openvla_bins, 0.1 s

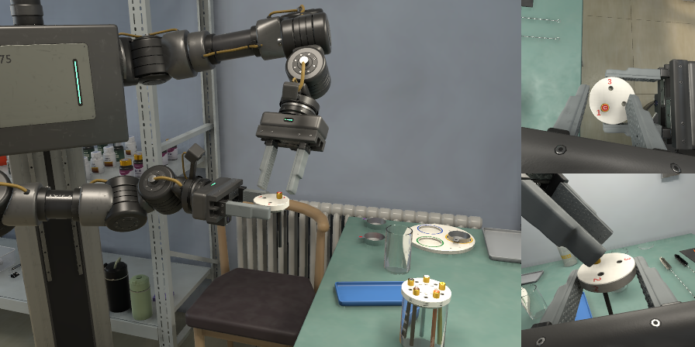R 16 55 815, 93 12 -34, -36 24 -90, 59. L 28 17 805, -27 93 -24, -87 -13 48, 44. Camera 1349, -2 -96 -28

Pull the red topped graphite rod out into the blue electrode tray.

128 128 128 128 128 128 114 129 129 129 116 131 137 48
